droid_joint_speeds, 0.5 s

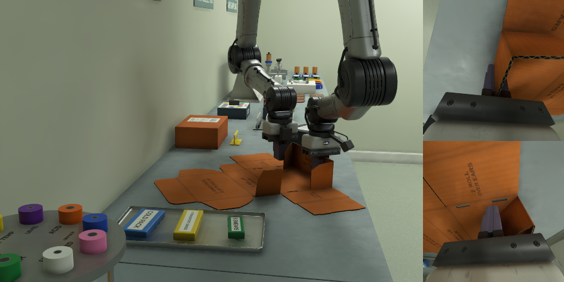R joints -5 27 -87 106 -3 -78 -2, 24 -64 42, 0 0 -100, -100 0 0, 0. L joints 4 28 -106 104 -4 -76 15, -26 86 30, 1 0 -100, 100 0 1, 3. Torso joints 600. Base. Camera 696 1258 432, -32 -92 -23, -95 32 0

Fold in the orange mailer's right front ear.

[-0.04, -0.12, -0.02, -0.07, -0.06, -0.05, 0.03, 0.85, 0.00, 0.00, 0.00, 0.00, 0.00, 0.00, 0.00, 1.00, 0.000, 0.000, 0.000, 0.000]
